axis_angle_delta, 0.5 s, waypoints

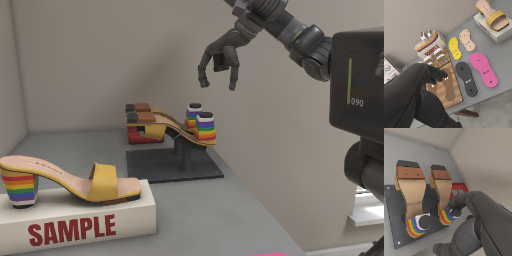R 373 -212 235, 1 -1 -100, 60 -80 1, 62, tips 15 9 125, 24 86 126, 6 87 125, -10 40 63, -22 39 56. L 325 265 315, 0 0 -100, -100 0 0, 96, tips 15 12 123, 21 -106 124, 4 -106 125, -13 -107 122, -28 -104 102. Base. Camera 708 534 343, -32 -91 -27, -94 33 1

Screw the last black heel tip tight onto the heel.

right position: -3.9 0.4 4.0; rotation: 0.03 0.08 1.00 8.1; gripper: 6.9; thumb: 0.0 -0.5 0.0; index: 0.0 0.3 -0.1; middle: 0.0 0.3 0.0; ring: 0.0 0.0 0.3; little: 0.0 0.0 0.3
left position: 0.0 0.0 0.0; rotation: 0.85 -0.49 0.18 0.1
base: 0.0 0.0 0.0
